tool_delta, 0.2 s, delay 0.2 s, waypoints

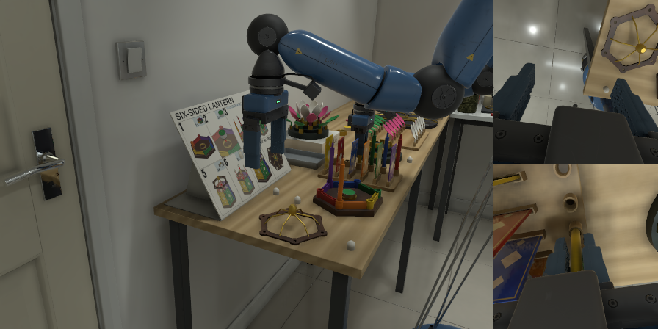R 376 411 1278, 0 100 0, 51 0 86, 20. L 38 254 762, 0 100 0, 51 0 86, 94. Base. Camera 489, 0 34 94, 100 0 0

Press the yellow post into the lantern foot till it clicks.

R500500496500500501480 L500500500 B500500500
